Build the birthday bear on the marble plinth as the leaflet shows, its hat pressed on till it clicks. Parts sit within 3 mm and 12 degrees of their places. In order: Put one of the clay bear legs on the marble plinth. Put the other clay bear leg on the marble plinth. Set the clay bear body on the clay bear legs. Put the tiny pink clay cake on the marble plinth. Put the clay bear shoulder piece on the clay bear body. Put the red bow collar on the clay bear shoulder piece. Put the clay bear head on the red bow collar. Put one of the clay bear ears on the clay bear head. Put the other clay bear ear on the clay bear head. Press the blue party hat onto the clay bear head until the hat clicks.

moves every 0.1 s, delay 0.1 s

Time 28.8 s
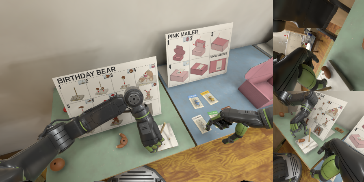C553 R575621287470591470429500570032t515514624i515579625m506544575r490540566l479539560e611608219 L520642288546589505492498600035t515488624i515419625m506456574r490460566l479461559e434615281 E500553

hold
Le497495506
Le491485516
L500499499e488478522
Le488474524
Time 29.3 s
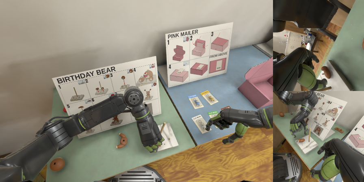C553 R575621287470590470429500570032t515514624i515579625m506544575r490540566l479539560e611608219 L520642288546589505492498600035t515487624i515419625m506456574r490460566l479461559e431610286 E500553

Le490473523
Le492472522
Le494471521
Le496473518
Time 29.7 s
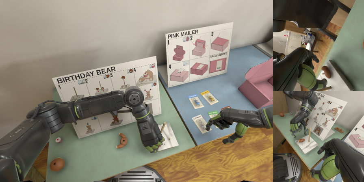C554 R575621287470590470429500570032t515514624i515579625m506544575r490540566l479539560e611608219 L520642288545589506492498600035t515487624i515419625m506456574r490460566l479461559e428600293 E500553

hold
hold
L499499498
hold
